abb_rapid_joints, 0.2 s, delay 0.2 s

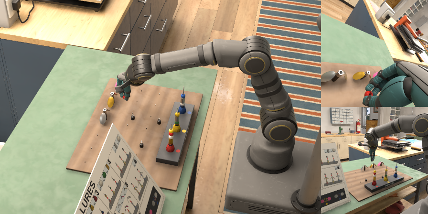R joints -11 17 -3 93 -37 55 76, 546 -12 112, 1 0 -100, 64 -77 0, 7, tips 13 30 104, 20 49 105, 6 50 105. Torso joints 448. Base. Camera 171 1218 1232, 15 -72 -67, -97 -23 3
MoveAbsJ [-11.1,16.6,-3.2,92.5,-37.1,55.3,75.7], vmax, fine, tool0;
g_MoveTo 6.6;
Set_thumb [12.6,30.3,104.5];
Set_index [19.8,49.0,104.9];
Set_middle [5.7,49.9,105.3];
Set_torso [447.5];
Set_base [0.0,0.0,0.0];

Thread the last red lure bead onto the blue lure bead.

MoveAbsJ [-9.5,-9.0,-4.7,115.5,-37.0,56.4,71.1], vmax, fine, tool0;
g_MoveTo 0.0;
Set_thumb [12.8,38.3,101.5];
Set_index [18.8,45.7,103.5];
Set_middle [5.4,46.2,103.6];
